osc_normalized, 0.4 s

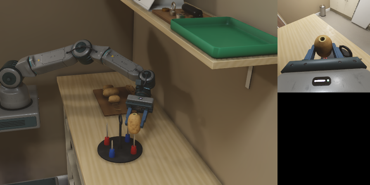R 537 -530 152, -45 -74 -51, -85 52 0, 52. Camera 181 -1719 875, 27 86 -43, 96 -28 4

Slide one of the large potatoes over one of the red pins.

[0.000, 0.001, -0.251, 0.000, 0.000, 0.000, 0.15]
